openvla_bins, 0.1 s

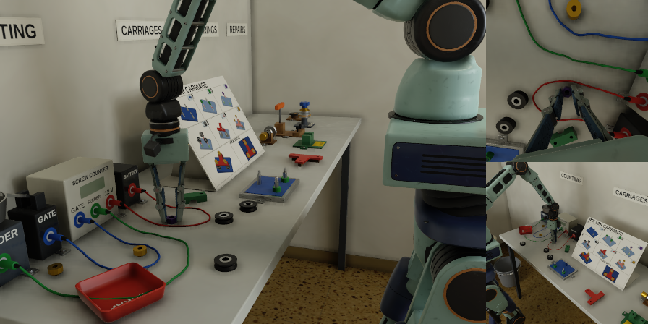R -160 110 1002, 3 96 28, -99 5 -9, 21. Base. Camera 1206, -3 -96 -28

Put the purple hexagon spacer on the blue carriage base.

128 125 127 128 128 128 24 128 128 128
